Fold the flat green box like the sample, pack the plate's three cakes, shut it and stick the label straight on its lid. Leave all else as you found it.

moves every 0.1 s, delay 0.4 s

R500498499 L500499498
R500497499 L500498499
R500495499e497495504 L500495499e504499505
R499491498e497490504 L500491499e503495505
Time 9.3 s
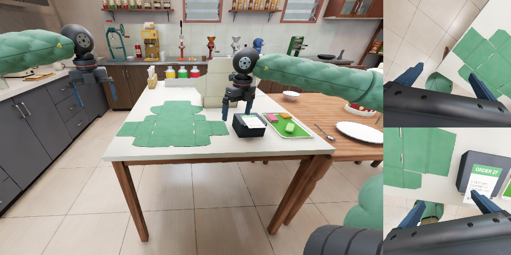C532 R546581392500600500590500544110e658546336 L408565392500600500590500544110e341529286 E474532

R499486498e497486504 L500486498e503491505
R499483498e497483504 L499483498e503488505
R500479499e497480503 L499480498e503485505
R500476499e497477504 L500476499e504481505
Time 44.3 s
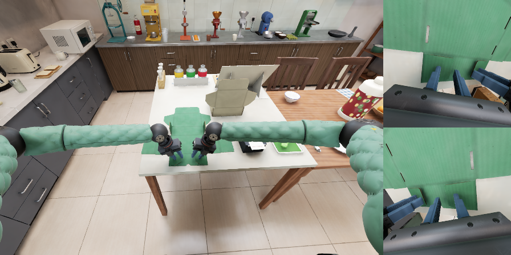C546 R506684370462593499593538502032e641598330 L482684369537593501593463502031e350597322 E498545

R516501497530505489500 L468477543488503512500e516474523
R516500498529505489500 L476486558482503511500e534485534
R516501497529505489500 L486493562479503510500e549495541
R516499497529505490500 L495498562478502509500e562501545
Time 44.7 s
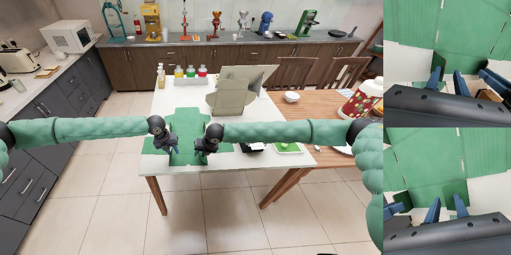C546 R510679369473594520596527505032e643595329 L474672370527596499596473502031e347590322 E498545

R515498496527505491500 L500500560478502508500e571506544
R510497496519504494500 L502500554479502506500e576510541
L502500548482501506500e577512535
R500498498502500499468 L501500541485501505500e575512529
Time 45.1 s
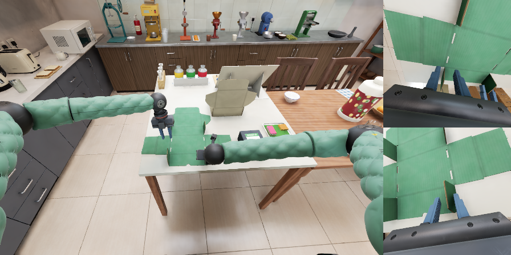C546 R517680369490581558599509506032e644602326 L466668394512596474599489503031e358582333 E498545

L501500524491501503500e554509519
L500500507
hold
L498499498
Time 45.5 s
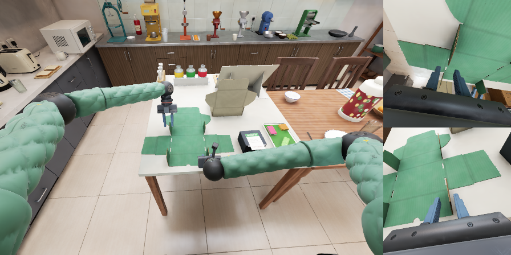C546 R520679367498567574600501502032e642608324 L466668416503585447600499503031e384584348 E498545

hold
hold
hold
hold
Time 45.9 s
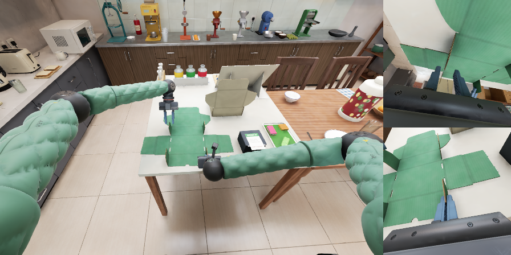C546 R520679367498567574600501502002e642608324 L466668420501582443600500502031e394585352 E498545

hold
hold
hold
hold
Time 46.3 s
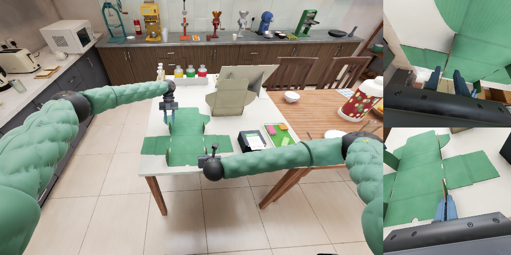C546 R520679367498567574600501503002e642608324 L466669420501582443600500502031e395585352 E498545

L498499499
R498499499
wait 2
L499498498
R500498499499500500500
R499496502494500499500
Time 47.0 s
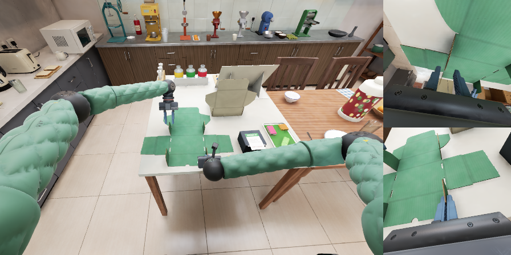C546 R520679367498567574600501502002e642608324 L466669420501582443600500502031e395585352 E498545

R499495505487500499500
R499493508478500499500e498477514
R499492511471501499500e497476515 L499499499
R499492513467501499500e494487511
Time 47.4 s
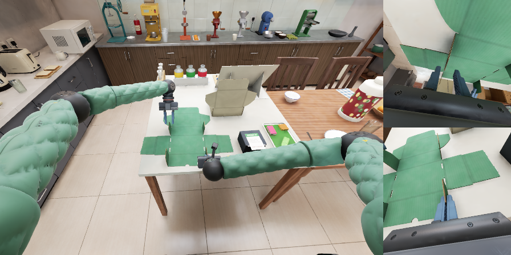C546 R520679367498567574600501502002e642608324 L466669420501582443600500502031e394585352 E498545

R499493515463500499500e489492512
R499495515463500499500
R499497516463501499500
R499499515464501499500
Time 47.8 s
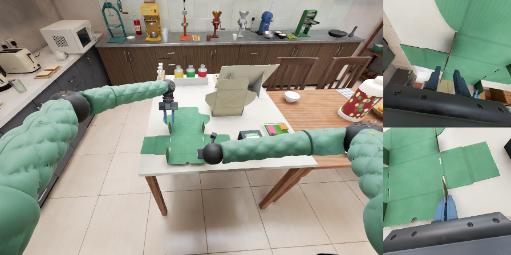C546 R520677371499585553600500502003e642600328 L466668420501582443600500502031e394585352 E498545

R499502514467500499500
R499504512473500499500
R499506508480500499500
R499506503490500499500e482506509
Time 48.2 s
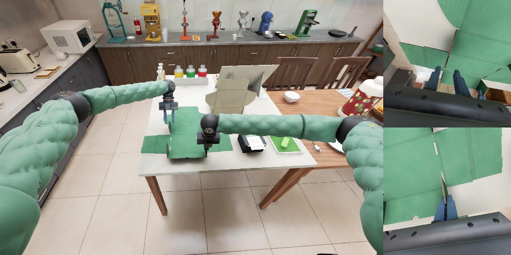C546 R520675377499600505600500502003e637596334 L466669420501582443600500502031e394585352 E498545

R499505498499500500518
R500503493511501500500
R500501488521501501500
R501499485528500501500
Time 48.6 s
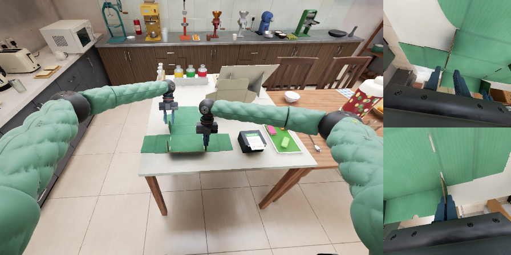C546 R520674383500594465600501502003e627598339 L466669420501582443600500502031e395585351 E498545

R501497485530500501500 L500499499
R500498485529500501500 L499507501
R499499487528500501500e512503489 L499515503
R500500493528500501500e509506490 L499520504
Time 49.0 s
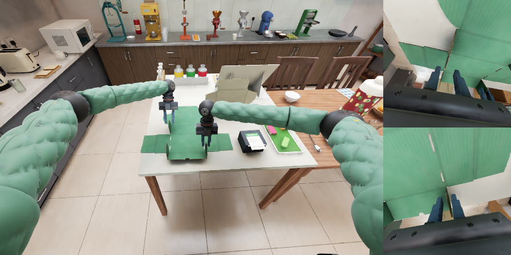C546 R519675381500597476600500502021e630596337 L466668419501582443600500502031e394585351 E498545

R499499499529500501500e507511490 L499519505
R500499500530501500500 L499520504
R499497499530500501500 L499516503
R498496499530500501500e500520490 L500509501
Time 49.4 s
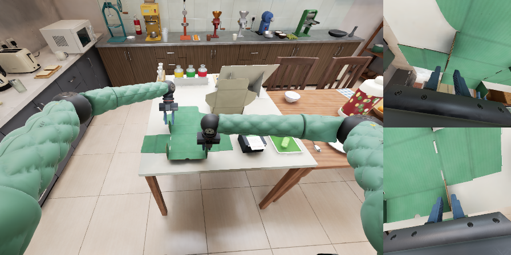C546 R520675375499598517600500502021e639596332 L466672421501582443600500502031e396587352 E498545

R499496498528500501500e498518492
R498496499518500500500
hold
hold
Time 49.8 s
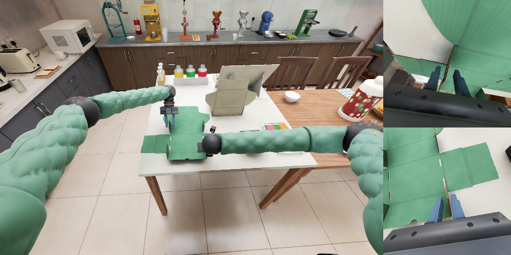C546 R520674375498583556600501502021e642602326 L466680423501582442600500502031e401591352 E498545

hold
hold
hold
R500499499
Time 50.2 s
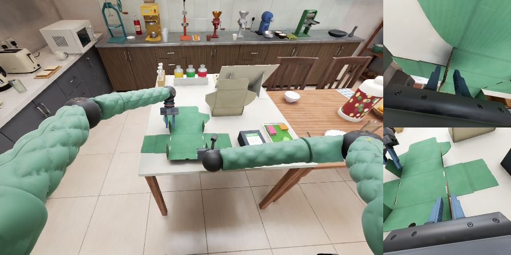C546 R519674375498566575600501502021e642607324 L466681423501582443600500502031e402592352 E498545

hold
R500499499
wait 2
R499499499501500500500 L499499500
R499500501508500500500 L498499504
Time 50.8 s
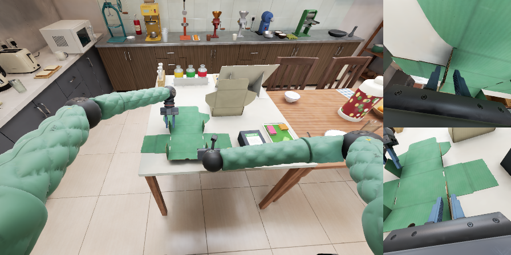C546 R520674375498566575600500502021e642607324 L466681423501582443600500502031e402592352 E498545

R499501502515500500480 L498498508500500500468
R499500501512499500500 L498498506
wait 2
R499499499
L499499498500500500500
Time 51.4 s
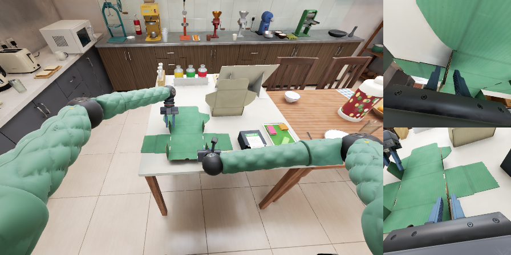C546 R520674376498558582600500502020e642610323 L465681425501582443600500502031e404592353 E498545

L499498498501500500500
R500498502495501500500 L500497498505500501500
R500497505488501500500e498487509 L500495496510500501500
R499497510480500499500e498478514 L499494495515501500500e478489496
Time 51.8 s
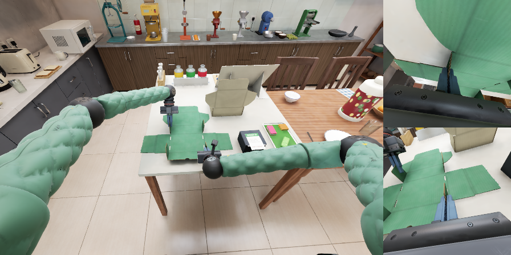C546 R519674376497554584600500503002e642611322 L465681426501582443600500503002e404592353 E498545

R498498514474500499500e495474518 L497493493517501500500
R499500516469500498500e492473520 L498492492520501500500
R499502518466501498500e488476521 L499493490522501500500
R499505518466501498500e481482522 L500493489523501500500
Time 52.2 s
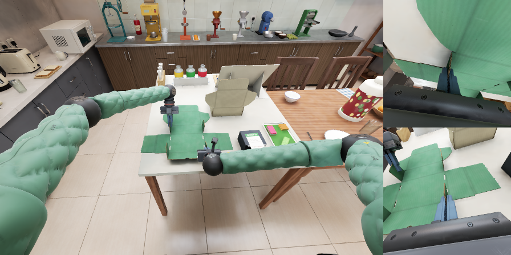C546 R520674377497561579600501503002e642608323 L465680425500586449600501503002e399590352 E498545

R499508518465501499500e477488522 L501494488525501501500
R499510516467501499500 L501495487525502501500
R499511514469501498500 L501495486525502501500
R499512511473500499500 L501497485525502500500
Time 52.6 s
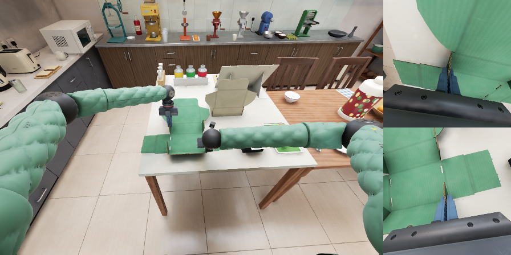C546 R520674383498588547600500503003e640597331 L465678423500597475600501504002e384583348 E498545

R499511508478500499500 L501498485525502500500
R499508503487500500500 L501499485525502501500
L502501485526502501500e488513489
L503502484525502501500
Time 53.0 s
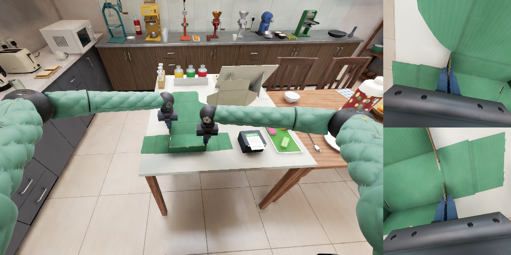C546 R520677390500600499600500503003e631593339 L465676419498599513600502504002e370578342 E498545

L503504485524502501500
R500503498502501501500 L502505488521502501500
R500501497505501501500 L502505489519502501500e501524493
R499500497505501501500 L502505491516501501500e502520495
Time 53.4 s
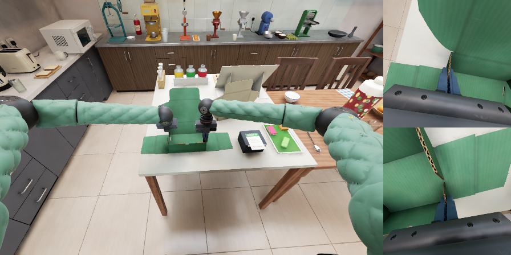C546 R520679393501598478600500504003e626595342 L465676414497587549600501504002e361580336 E498545

L502505493513501501500e504519496
L502503495508501500500e504513498
L502502497503501500500
hold
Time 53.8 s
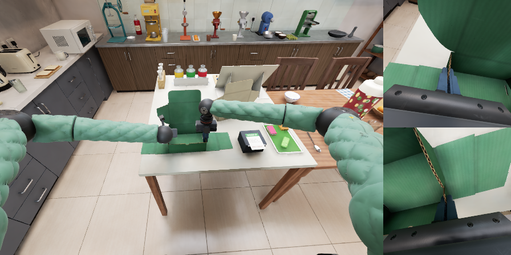C546 R520678393500598480600500503003e626595342 L466677410497567574600500503002e358589331 E498545

hold
R499502499501501500518
hold
hold
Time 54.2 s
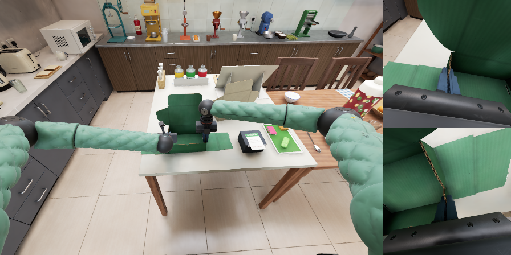C546 R520678392500598482600500503002e627595341 L466678408497557582600500504002e358594329 E498545

hold
hold
hold
R501490498503500500500
R501475497508500500500e507488500
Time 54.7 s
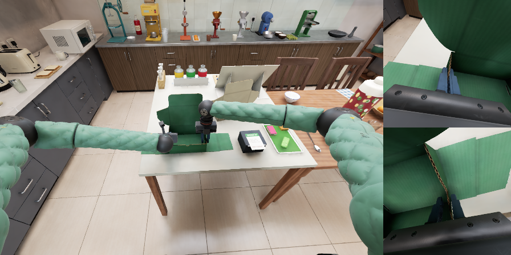C546 R519679392500598483600500503020e627595341 L466678408498558581600500502002e357593329 E498545

R505463499512500502500e515481497
R513461502511500503500
R523469507508500505500 L499502499502500499500
R533478512504500508500 L498502499502499497500
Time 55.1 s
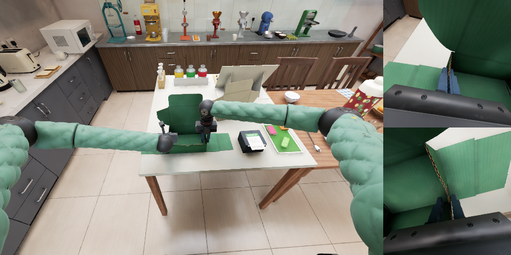C546 R520677392500599486600500503020e627595341 L466678408498558582600500502002e357593329 E498545

R545486515502501511500 L496502500502499494500
R557493516504501515500e548499458 L496502500502500490500
R564497513506501519500e553500448 L495502500502500488500
R568500508504501521500e551500444 L494502500502499488500
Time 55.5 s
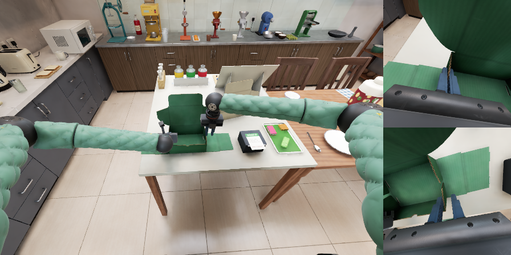C546 R526663394495600500600505503020e637587337 L466677408499558582600499502002e357593329 E498545

R559506502501501521500 L494502500502499489500
R544514502500500519500 L494502500502499489500
R522520500500500517500 L495503500502500491500
R500521500499500514500 L496502500502500494500
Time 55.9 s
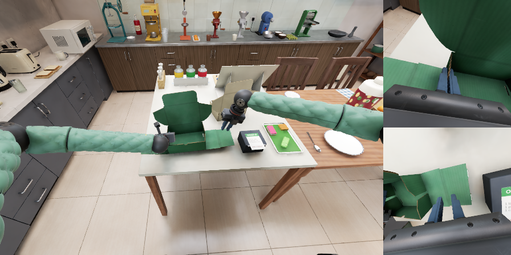C546 R550660400472596506596528503020e657585319 L465677408507557582599485502002e352595325 E498545

R481516499499500512500 L497502500501499499500
R466510498500500512500 L499502500501499504500e509499509
R458506497500500511500 L501501500501499509500
R453505497500500510500e481522515 L504501500501499513500
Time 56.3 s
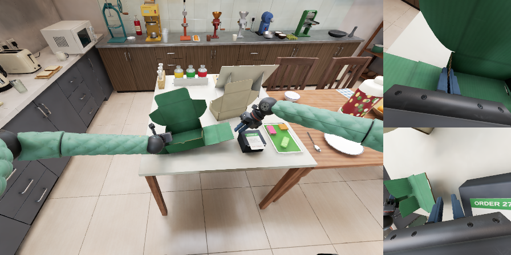C545 R565667401448585506585552502020e669588302 L463678408515555582596472502002e347598320 E498545

R452502497500500509531e480520517 L507502500501500514500
R454496497500500507500e481516517 L508502500501501515500
R456492498501501505500e482512517 L507502500501501512500
R460491498502502502500 L505503500502500507500
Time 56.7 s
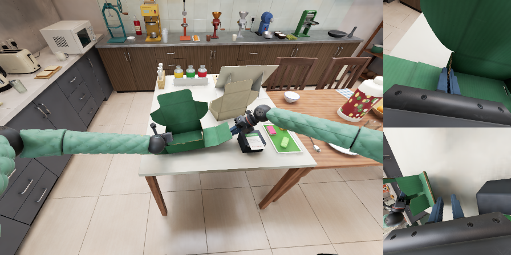C545 R552672401434575505576566502020e666596303 L463678408509557582598481503003e349596322 E498545

R461493497503503501500 L502503499502500504500
R462493497504504500500
R465496498504504497500
R469499499506505493500
